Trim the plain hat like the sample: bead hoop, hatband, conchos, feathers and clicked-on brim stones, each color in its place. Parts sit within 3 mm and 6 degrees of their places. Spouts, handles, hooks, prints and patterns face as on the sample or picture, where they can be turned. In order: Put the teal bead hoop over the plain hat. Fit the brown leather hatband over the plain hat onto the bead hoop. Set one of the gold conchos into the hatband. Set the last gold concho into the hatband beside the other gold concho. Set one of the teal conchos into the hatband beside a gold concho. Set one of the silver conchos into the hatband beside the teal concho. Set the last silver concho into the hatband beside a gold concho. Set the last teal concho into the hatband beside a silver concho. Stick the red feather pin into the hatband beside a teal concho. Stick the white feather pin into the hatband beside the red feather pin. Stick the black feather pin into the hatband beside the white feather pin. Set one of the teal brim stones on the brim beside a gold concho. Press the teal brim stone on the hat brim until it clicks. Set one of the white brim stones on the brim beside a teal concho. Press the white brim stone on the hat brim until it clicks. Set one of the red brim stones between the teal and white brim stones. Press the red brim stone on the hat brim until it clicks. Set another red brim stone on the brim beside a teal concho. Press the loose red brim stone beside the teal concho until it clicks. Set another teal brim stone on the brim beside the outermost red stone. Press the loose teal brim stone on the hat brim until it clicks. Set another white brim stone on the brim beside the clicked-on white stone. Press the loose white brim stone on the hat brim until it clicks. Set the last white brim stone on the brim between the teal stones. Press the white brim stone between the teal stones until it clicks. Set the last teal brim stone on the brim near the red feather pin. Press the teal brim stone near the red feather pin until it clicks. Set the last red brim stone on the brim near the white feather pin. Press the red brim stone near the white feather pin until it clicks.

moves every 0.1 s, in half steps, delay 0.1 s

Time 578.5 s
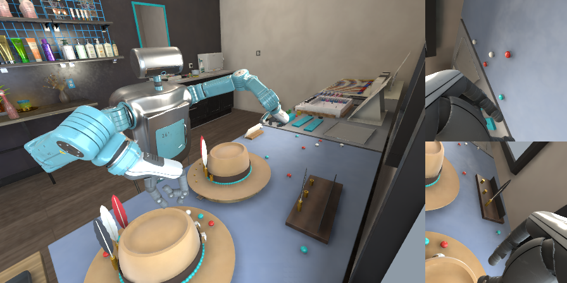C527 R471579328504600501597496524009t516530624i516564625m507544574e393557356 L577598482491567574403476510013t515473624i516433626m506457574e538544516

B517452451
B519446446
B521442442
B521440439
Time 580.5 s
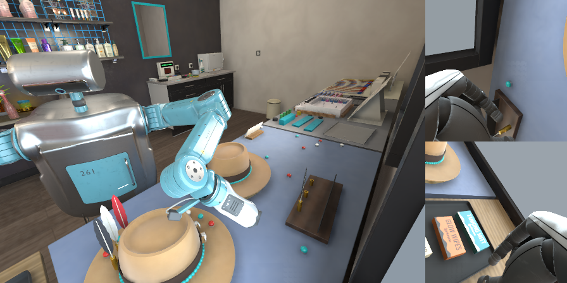C527 R351579254504600499597496476009t516530624i516564625m507544574e295557316 L516598340526567570419476554013t515473624i516433626m506457574e498544389

R490494497507516498500 L530512513498498496500
R484488495512526497500 L552520524498498493500
R479486494515534497500 L570524533496498489500
R473484492519542495500 L589532542495498486500
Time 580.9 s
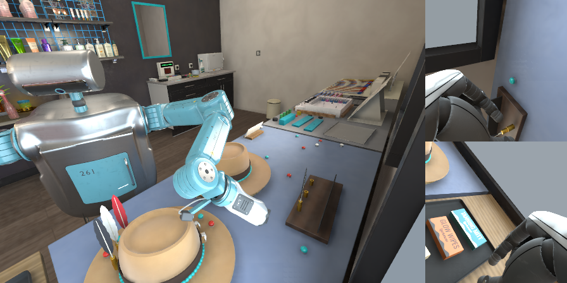C527 R348578253506600505593496462009t516530624i516564625m507544574e294557316 L524601343529567569418480553013t515473624i516433626m506457574e501545392

R468482493519548492500 L601538549495496484500e530516546
R466480492518550489500 L605540550495496484500
R466480492520548487500 L604536549495496484500
R472482494517544488500 L593534543495496486500
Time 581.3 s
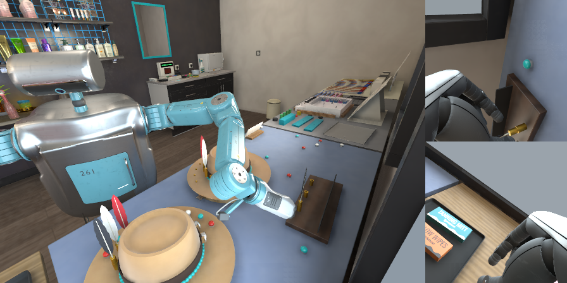C527 R342574252517597516574498433009t516530624i516564625m507544574e290556319 L546609353534566567415491551013t515473624i516433626m506457574e507549401

R475486496513538490500 L576528535496498489500
R480490497509528492500 L556518525497498490500e511526521
R487494498505518494500 L535512517498498493500e508520513
R494498498502508497500 L517508508
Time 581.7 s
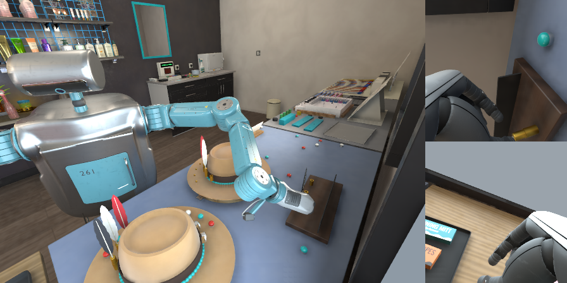C527 R337571251528594518555500416009t516530624i516564625m507544574e286556322 L561614360537565567413499549013t515473624i516433626m506457574e511555407

L506502502
hold
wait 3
R502500501
R503500502 L502500501
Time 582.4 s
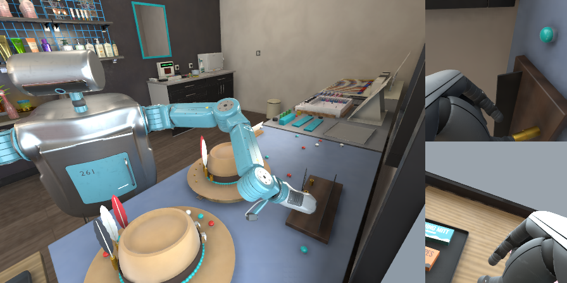C527 R337571251529594518553500415009t516530624i516564625m507544574e286556322 L562614360538565566413500549013t515473624i516433626m506457574e511556408

hold
hold
hold
L503506510501502498500
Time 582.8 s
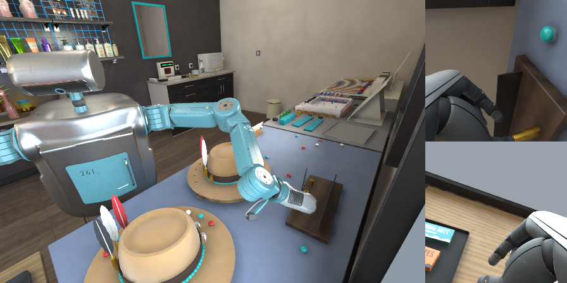C527 R337571251529594518553500415009t516530624i516564625m507544574e286556322 L562614360538565566413500549013t515473624i516433626m506457574e511556408

L507514518
R500500500 L510520520
L510520520
L511518518
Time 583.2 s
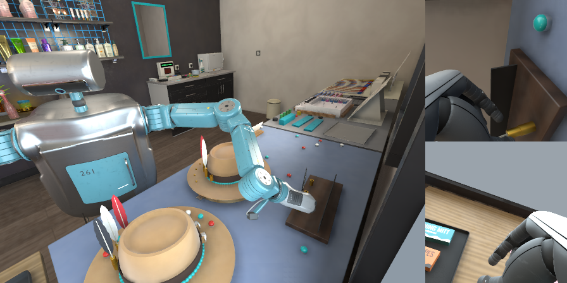C527 R337571251529594518553500415009t516530624i516564625m507544574e286556322 L564617364539564566413500550013t515473624i516433626m506457574e512557410

L508514516
L504508508
hold
hold
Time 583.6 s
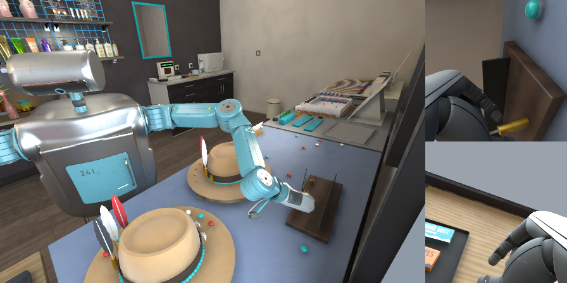C527 R337571251529594519553500415009t516530624i516564625m507544574e286556322 L565620366539564566413500550013t515473624i516433626m506457574e513558413

L500500500t500498501i500504500
Lt500496501i500506500
Lt500495500i500506500
Lt500494500i500507500
Lt500494500i501507500
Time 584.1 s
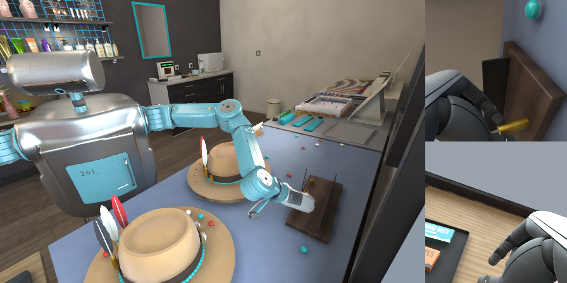C527 R337571251529594519553500415009t516530624i516564625m507544574e286556322 L565620366539564566413500550006t515469625i516439626m506457574e513558413

Lt500495500i501507500
Lt500498499i500503499
Lt501493498i501508497m500500499
Lt501488496i502512495m500500497
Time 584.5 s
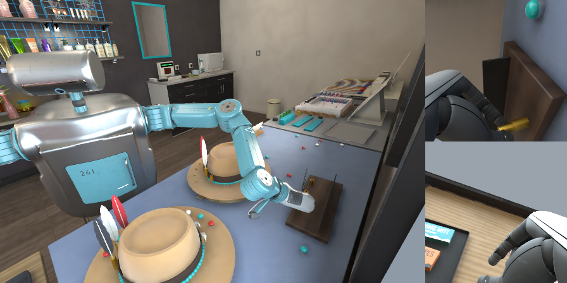C527 R337571251529594519553500415009t516530624i516564625m507544574e286556322 L565620366539564566413500550002t515466625i516443626m506457574e513558413

Lt501486495i502514495
L500498500i502513495m500500497
L500490500t501487496i502512496m500500497
L500478500t501492498i501508498m500500497
